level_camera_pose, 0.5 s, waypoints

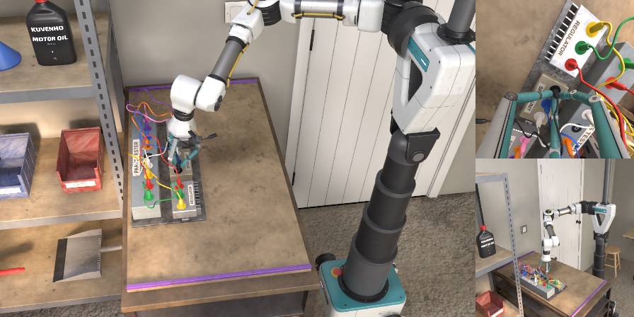R -172 1157 1157, -14 99 -2, -98 -14 -14, 7, tips 0 -11 198, 6 11 198, -5 3 198. Base. Camera 1229, 1 70 72, 100 -2 0
R457789539486599498402486486007t500500500i500500500m500500500 B500500500

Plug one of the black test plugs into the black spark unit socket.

R457786538486599498402486486009t500497502i504495501m499501501
